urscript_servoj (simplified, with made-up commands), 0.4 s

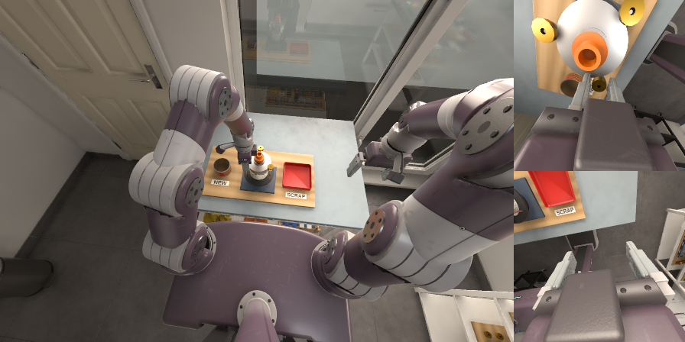R joints 21 6 2 127 0 45 -21, 331 -295 363, 0 0 -100, 0 -100 0, 94. L joints -13 27 28 100 0 25 -68, 423 104 194, 1 0 -100, -99 -16 -1, 33. Torso joints 840. Base. Head 7 60. Camera 8 7 878, 49 6 -87, 12 -99 0
right: servoj([0.3744, 0.1072, 0.0305, 2.2126, 0.0001, 0.7908, -0.3749])
right: rq_move(0)
left: servoj([-0.2262, 0.4742, 0.4816, 1.7426, 0.0076, 0.4340, -1.1867])
left: rq_move(167)
set_torso([0.840])
set_base([0.000, 0.000, 0.0000])
set_head([0.1215, 1.0524])

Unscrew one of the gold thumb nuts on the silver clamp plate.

left: servoj([-0.2240, 0.4721, 0.4885, 1.7364, 0.0100, 0.4381, -2.1753])
